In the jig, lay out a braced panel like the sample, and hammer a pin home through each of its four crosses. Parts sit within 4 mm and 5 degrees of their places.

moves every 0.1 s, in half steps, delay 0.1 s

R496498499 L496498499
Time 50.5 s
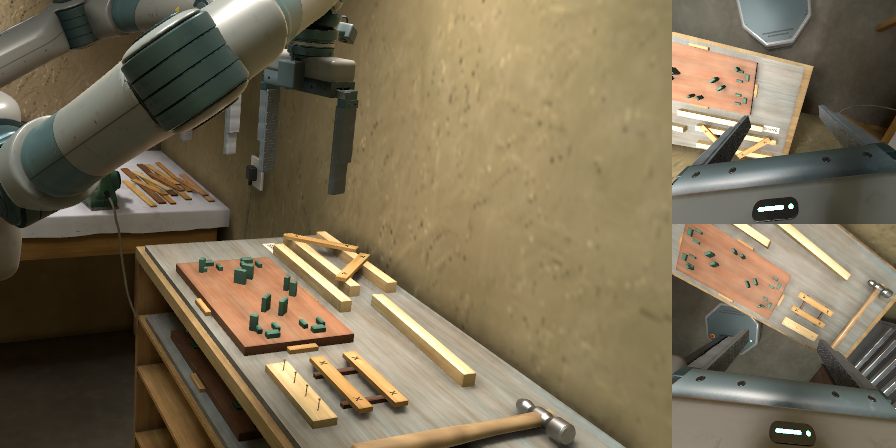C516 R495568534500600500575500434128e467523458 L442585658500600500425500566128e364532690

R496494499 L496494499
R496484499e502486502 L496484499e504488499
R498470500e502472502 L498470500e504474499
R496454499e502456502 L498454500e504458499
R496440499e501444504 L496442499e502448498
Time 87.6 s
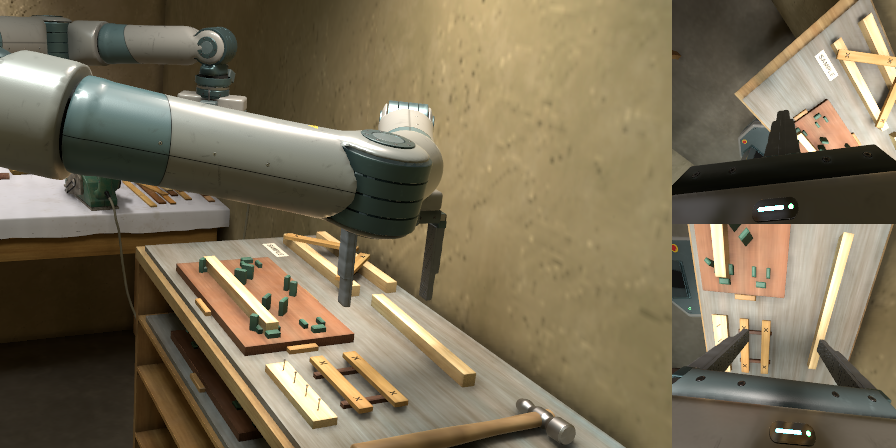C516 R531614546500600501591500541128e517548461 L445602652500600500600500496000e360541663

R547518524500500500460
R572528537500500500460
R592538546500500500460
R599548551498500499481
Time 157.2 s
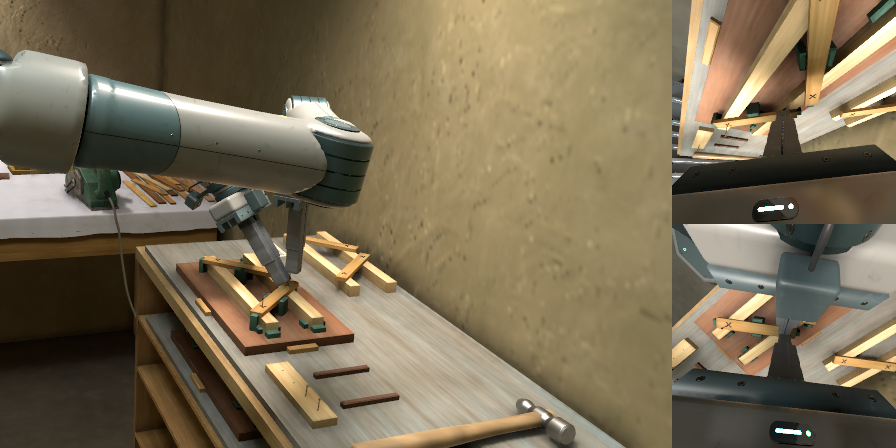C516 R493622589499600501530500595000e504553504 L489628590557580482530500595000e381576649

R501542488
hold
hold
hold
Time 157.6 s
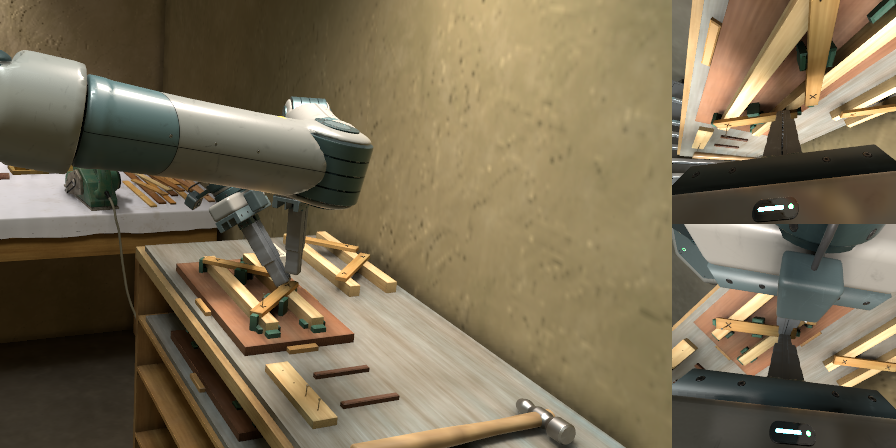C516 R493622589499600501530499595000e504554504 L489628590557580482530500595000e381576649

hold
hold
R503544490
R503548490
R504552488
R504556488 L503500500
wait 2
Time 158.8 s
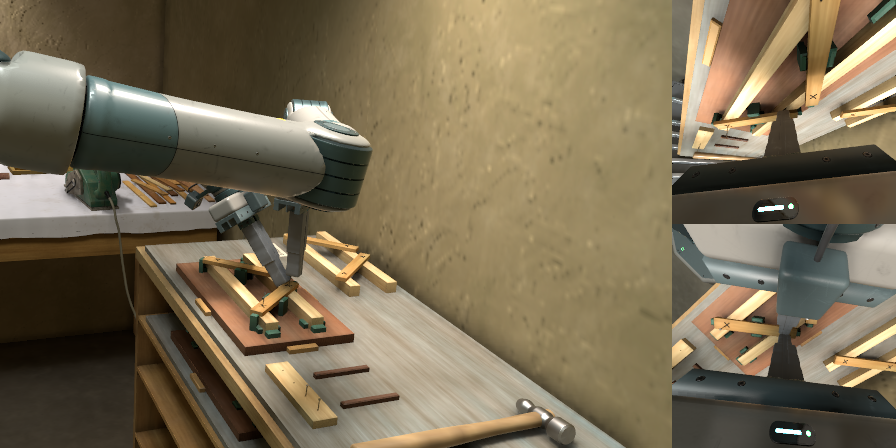C516 R493623589499600502530499595000e504554504 L489628590557580482530500595000e381577649

hold
hold
R503502500500500500500
hold
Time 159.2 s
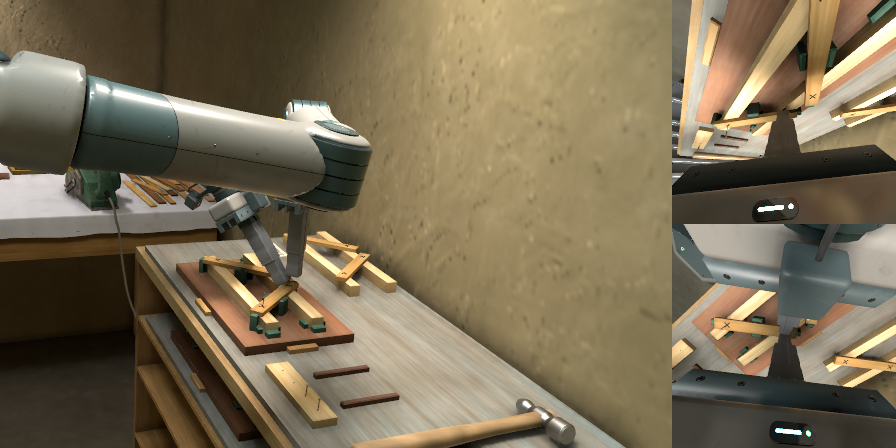C516 R493623589499600502530499595000e504554504 L489628590557580482530500595000e381577649

hold
hold
hold
hold
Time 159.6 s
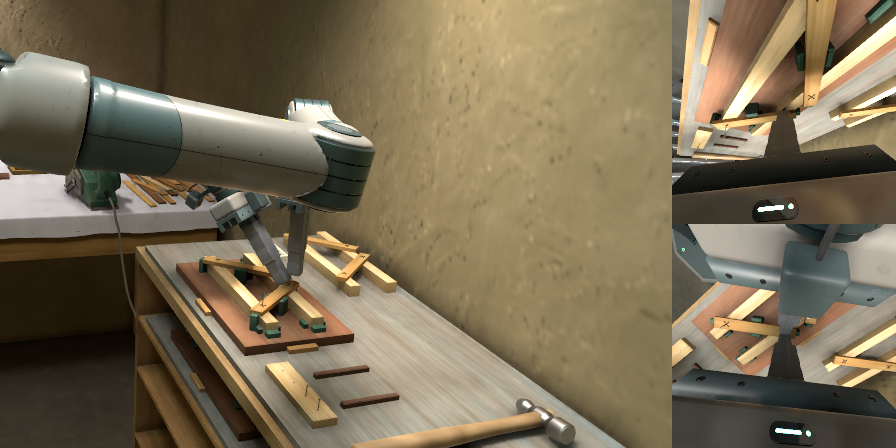C516 R494623590499600502530499595000e504554504 L490628591557580481530500595000e380576649

hold
hold
R500502497 L501498496
R500496497 L501496496
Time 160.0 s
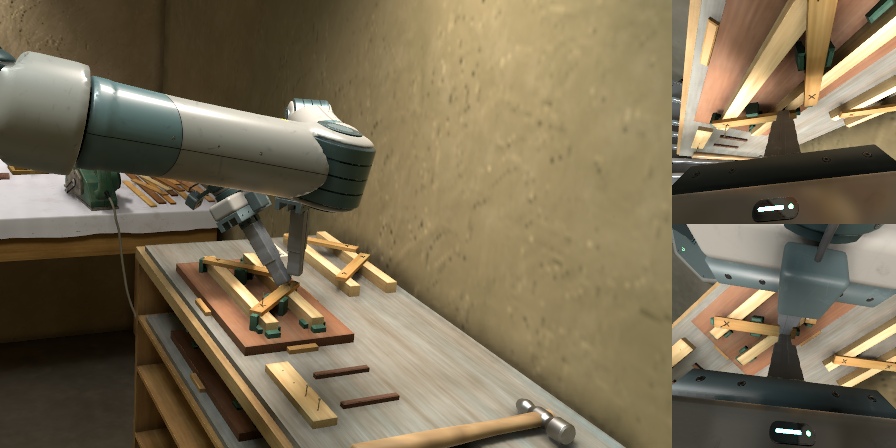C516 R494623590499600502530499595000e504554504 L490628591557580482530500595000e380576649

R500482497
R500466497
R498450499
R497446498 L498498499500500500516
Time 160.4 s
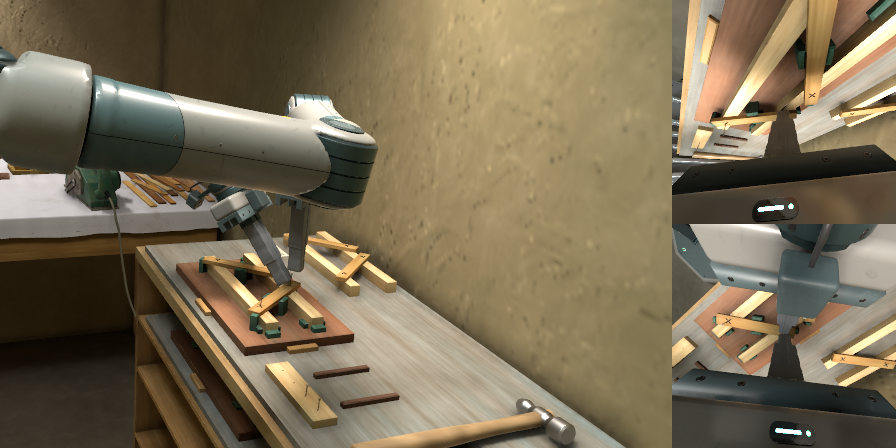C516 R494620590499600501530499595000e504553504 L490628590557580482530500595000e381576649

R500454497
R500466497
R500480497 L500498497
hold
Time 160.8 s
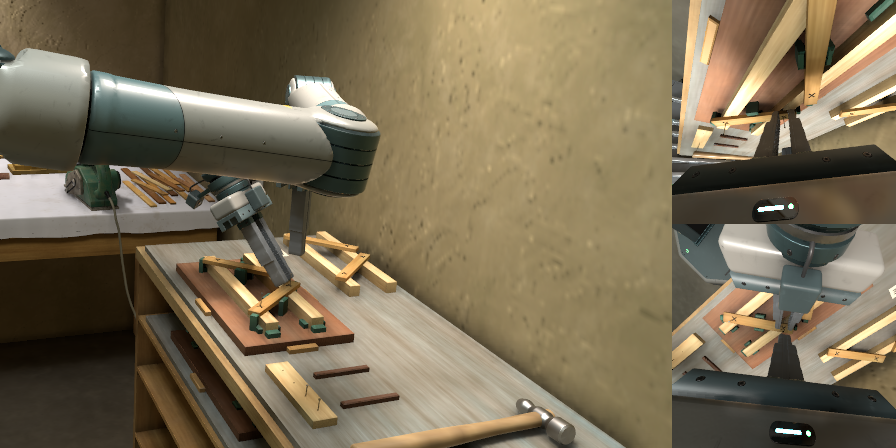C516 R494613590499600502530499595000e505549504 L490627590557580481530500595016e380576649

L494494498
L490490500
L480482503
L474476506
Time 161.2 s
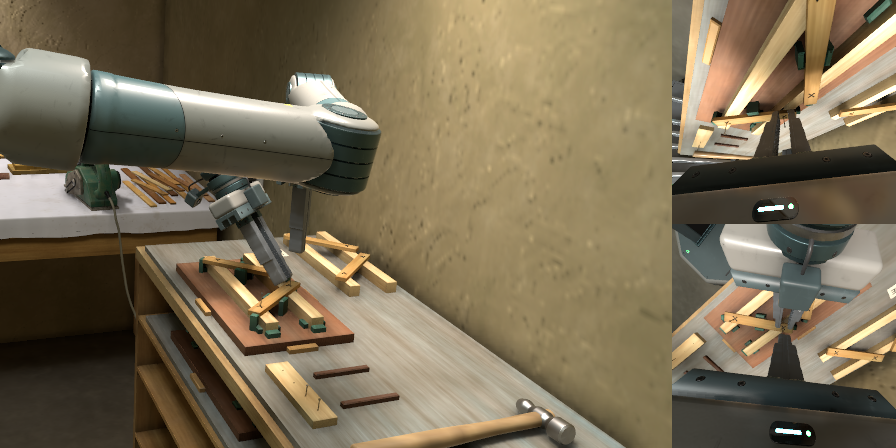C516 R494612590499600501530499595000e505548504 L489627591557580481530500595016e380576650

L474476506
L479480505
L487488501
hold
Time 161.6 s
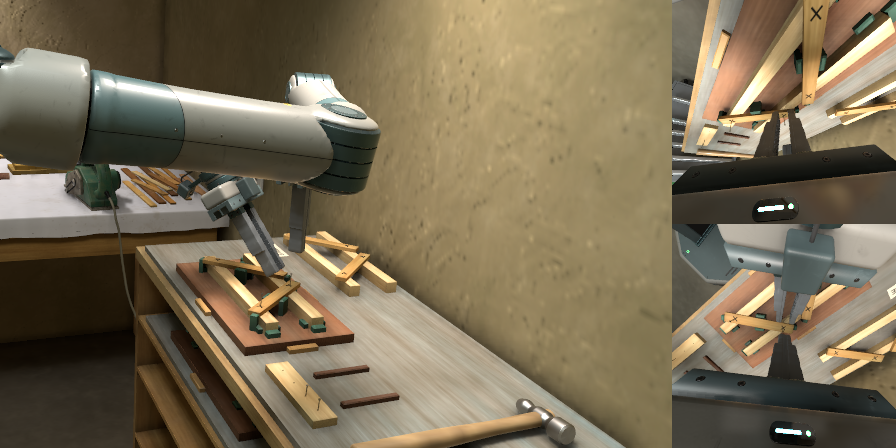C516 R494612590499600501530499595000e505548504 L485623592557580482530500595016e377574652

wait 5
L497498498
hold
hold
hold
R502498484500504500514 L500498497
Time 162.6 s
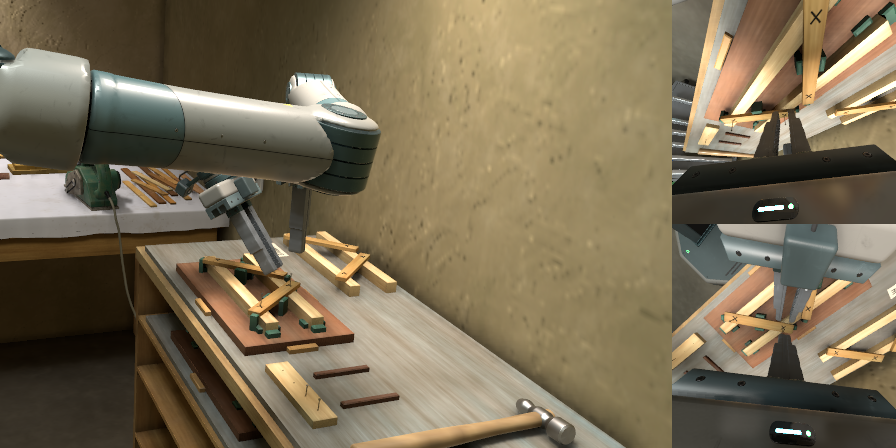C516 R494612590499600501530499595000e505548504 L485623592557580481530500595016e376574652

R503500468500508500500
R508500434500516500500
R511502405500524500500
R517502377500532500500e543506388
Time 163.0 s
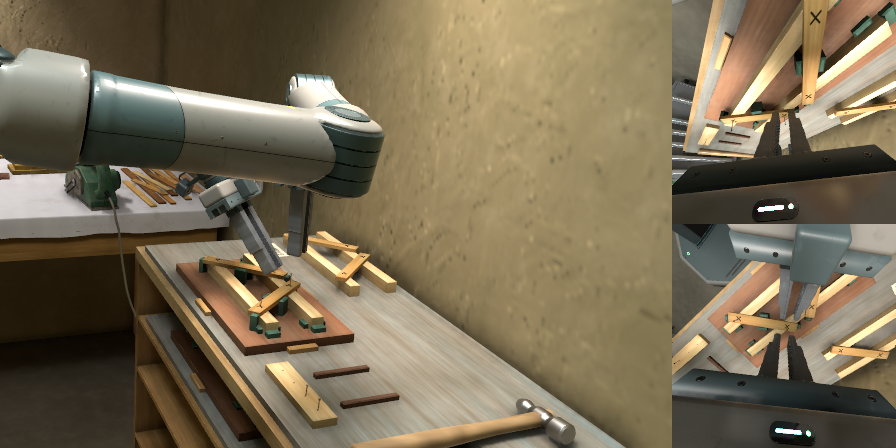C516 R494612586499600501534499594014e507549500 L485623592557580481530501595016e376574652

R517504360499536502500
R518504351499540502500
R518504348497540500500
R519502346497542500500
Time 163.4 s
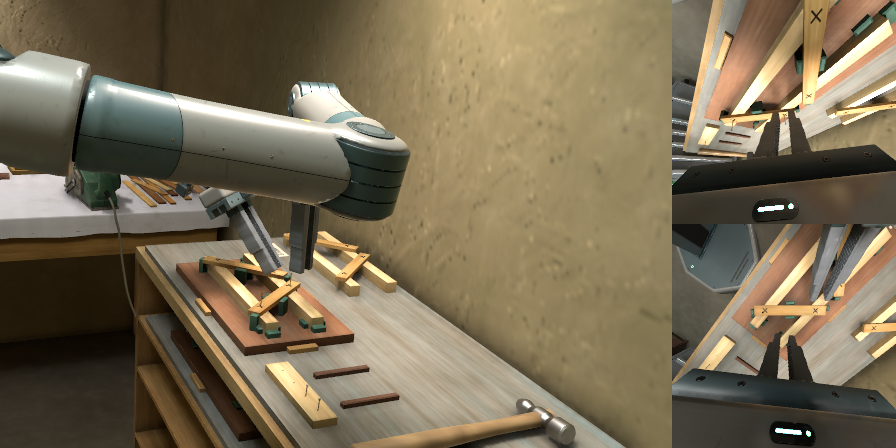C516 R497613566500600502551499586014e514550481 L485623592557580481530500595016e376574652

R519502346497540500500
R519504346499540502500
R518504348499540502500
R519504349497542500500
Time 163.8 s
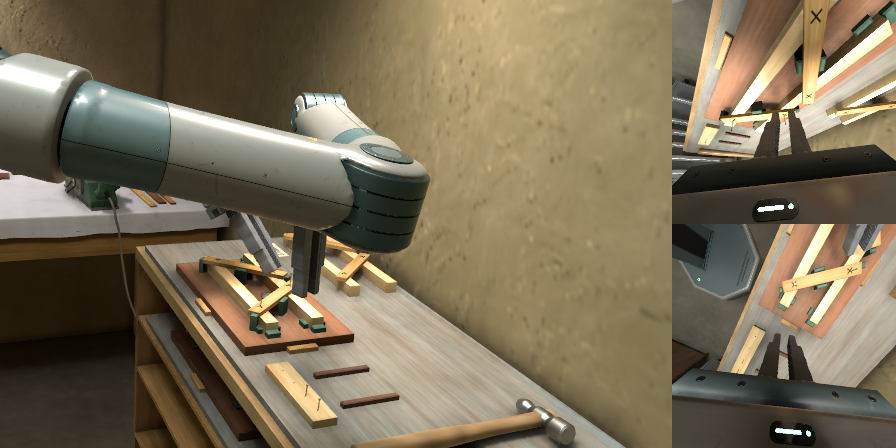C516 R501614542500600501569499573014e517552457 L485623592557580481530500595016e376574652

R518506351497540500500
R518516358497538500500e477496361
R516530371497534500500e472500374
R510552407497526500500
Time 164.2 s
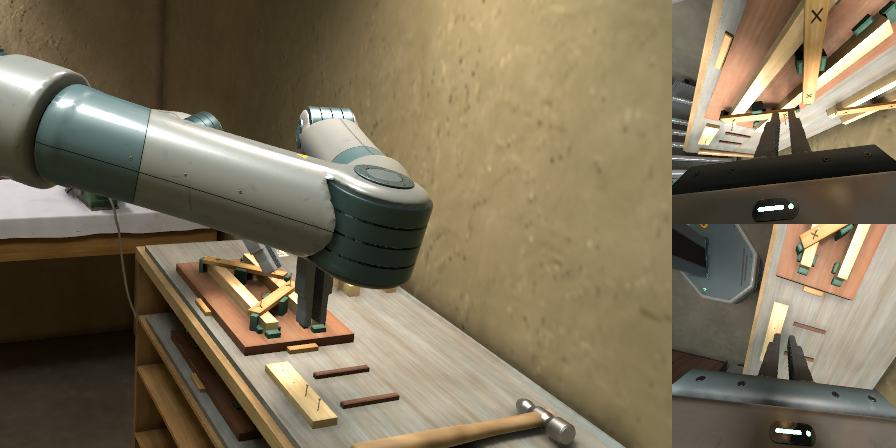C516 R504615518500600501583499556014e514552433 L485623592557580481530500595016e376574652

R503568444
R500564476
R499550492
R498528499
